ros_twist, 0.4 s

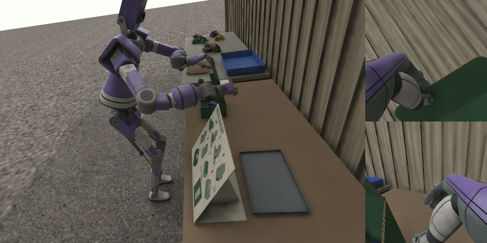R 580 -174 972, 11 69 -72, 93 17 31, 60, tips 15 9 124, 21 84 125, 4 84 125, -13 85 122. L 520 20 1069, 75 -1 -66, -66 0 -75, 0, tips 15 -41 124, 21 -54 126, 4 -55 125, -13 -56 122. Base. Camera 453 -1324 1532, -11 84 -53, 99 4 -13

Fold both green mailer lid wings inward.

right_twist: {linear: {x: 0.000, y: 0.000, z: 0.000}, angular: {x: 0.00, y: 0.00, z: 0.00}}
right_gripper: {position: 0.060}
right_thumb: {thumb_x: 0.000, thumb_y: 0.000, thumb_z: 0.000}
right_index: {index_x: 0.000, index_y: 0.000, index_z: 0.000}
right_middle: {middle_x: 0.000, middle_y: 0.000, middle_z: 0.000}
right_ring: {ring_x: 0.000, ring_y: 0.000, ring_z: 0.000}
left_twist: {linear: {x: -0.038, y: 0.001, z: -0.066}, angular: {x: 0.00, y: -0.89, z: 0.00}}
left_gripper: {position: 0.000}
left_thumb: {thumb_x: -0.001, thumb_y: 0.003, thumb_z: 0.003}
left_index: {index_x: 0.000, index_y: 0.003, index_z: -0.001}
left_middle: {middle_x: -0.001, middle_y: 0.002, middle_z: -0.003}
left_ring: {ring_x: 0.003, ring_y: 0.004, ring_z: -0.001}
cmd_vel: {linear: {x: 0.000, y: 0.000}, angular: {z: 0.000}}
